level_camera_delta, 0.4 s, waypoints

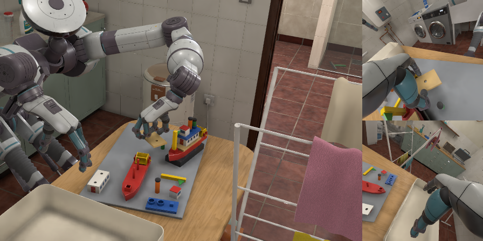R -271 627 930, 0 100 0, 90 0 -44, 119, tips 21 -14 152, 30 130 154, 6 130 155. L -56 798 1333, -1 100 7, 84 -3 55, 29, tips 24 -24 135, 25 -92 136, 9 -55 79. Camera 891, 3 48 88, 100 -7 0

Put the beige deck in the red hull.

R500500500 L491493463499433500485t500485495i502514496m500500500
